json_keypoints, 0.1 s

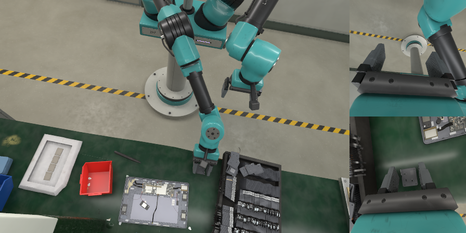R 856 184 22, 64 -1 -77, 0 -100 1, 46. L 621 249 252, 0 0 -100, 0 -100 0, 94. Camera 1073 35 874, -45 0 -89, -16 98 8
{"right": {"points": [779.3, 184.3, 113.5, 856.4, 216.6, 21.3, 856.3, 150.7, 21.7]}, "left": {"points": [621.0, 248.7, 371.6, 621.0, 191.7, 251.6, 621.0, 305.7, 251.6]}}

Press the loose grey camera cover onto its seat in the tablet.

{"right": {"points": [779.2, 184.1, 111.4, 856.4, 216.6, 19.4, 856.2, 150.6, 19.6]}}
